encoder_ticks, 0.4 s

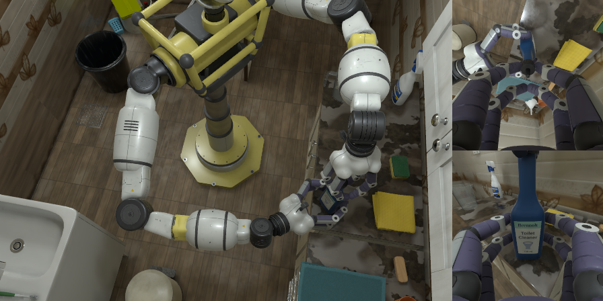R joints 68 48 -74 92 -36 35 -163, 825 -98 111, 25 95 -21, 97 -26 0, 68, tips 29 -46 234, 29 48 234, -29 51 234, -29 -49 234. L joints 119 -5 -109 49 -58 82 109, 849 -108 275, 18 -12 -98, 52 85 0, 26, tips 29 26 235, 29 -26 234, -29 -10 229, -29 10 229. Torso joints 572. Camera 915 -662 1526, -34 26 -90, 68 73 -5
2827,2589,1201,3093,1643,2441,198,68,29,-46,234,29,48,234,-29,51,234,-29,-49,234,3401,1989,805,2610,1384,2978,3292,26,29,26,235,29,-26,234,-29,-10,229,-29,10,229,572

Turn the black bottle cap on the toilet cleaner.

2828,2589,1200,3094,1643,2440,200,53,29,-29,230,29,23,227,-29,25,228,-29,-23,227,3434,1977,736,2617,1422,2966,3687,11,29,2,225,29,2,223,-29,4,222,-29,-5,222,572
